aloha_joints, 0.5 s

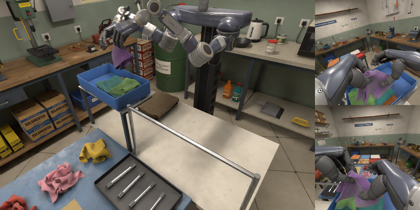R joints -34 94 61 87 -28 -95 -13, 629 -128 542, 30 65 -70, 95 -17 25, 70, tips 15 4 124, 21 89 125, 4 89 125, -12 90 122, -28 92 108. L joints 3 95 -46 64 54 -77 47, 622 -87 564, 14 -47 -87, -95 17 -25, 6, tips 15 -32 125, 16 -54 126, 5 -53 127, -13 -49 123, -28 -49 109. Torso joints 654. Base. Camera 1131 719 845, -55 -60 -58, -71 70 -5
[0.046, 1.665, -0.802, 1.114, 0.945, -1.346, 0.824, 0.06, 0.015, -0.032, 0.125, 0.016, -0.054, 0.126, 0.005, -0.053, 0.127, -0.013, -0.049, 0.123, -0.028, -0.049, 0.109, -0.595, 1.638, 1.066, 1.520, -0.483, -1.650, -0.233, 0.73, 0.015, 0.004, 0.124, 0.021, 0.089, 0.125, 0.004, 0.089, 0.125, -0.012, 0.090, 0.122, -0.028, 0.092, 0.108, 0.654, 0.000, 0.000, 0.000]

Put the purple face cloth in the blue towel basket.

[0.046, 1.665, -0.802, 1.114, 0.945, -1.347, 0.825, 0.00, 0.018, -0.063, 0.113, 0.020, -0.035, 0.119, 0.005, -0.041, 0.121, -0.013, -0.047, 0.122, -0.028, -0.049, 0.109, -0.589, 1.635, 1.070, 1.521, -0.479, -1.653, -0.238, 0.73, 0.015, 0.004, 0.124, 0.021, 0.089, 0.125, 0.004, 0.090, 0.125, -0.012, 0.090, 0.121, -0.028, 0.091, 0.108, 0.654, 0.000, 0.000, 0.000]
